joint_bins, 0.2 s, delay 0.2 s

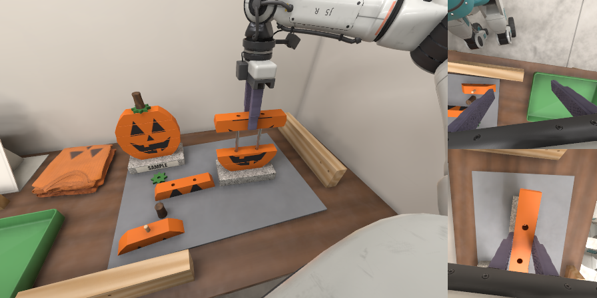R joints 127 51 -116 90 -68 95 145, 477 -321 232, 0 0 -100, -94 35 0, 37. L joints -25 130 46 116 128 -86 49, 360 255 259, 0 0 -100, 0 100 0, 128. Torso joints 316. Base. Head -30 41. Camera 143 -42 494, 66 -38 -65, -50 -87 0

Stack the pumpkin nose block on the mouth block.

125 129 127 130 126 125 129 55 128 128 128 128 128 128 128 255 128 128 128 128 128 128
